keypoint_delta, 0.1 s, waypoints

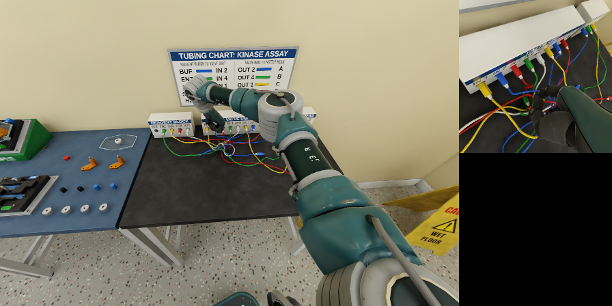R -88 483 585, -31 94 -14, 86 34 39, 0, tips 33 79 95, 29 110 121, 6 40 64, -10 38 60, -22 38 54. Base. Head -24 46. Camera 597, 0 72 69, 100 0 0

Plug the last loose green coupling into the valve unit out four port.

R498508500503501499503501499t500500500i500500500m500500500r500500499l499499500 B500500500 E496500
